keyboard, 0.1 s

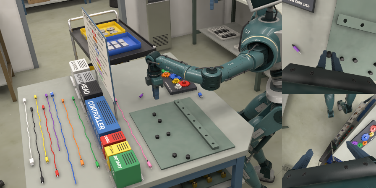R 381 634 1999, 0 100 0, -38 0 -92, 110. L 0 911 1466, 0 100 1, 31 1 -95, 17. Base. Camera 986, -4 52 85, 100 8 0

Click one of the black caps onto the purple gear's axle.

L> d6 r6 w21 x17
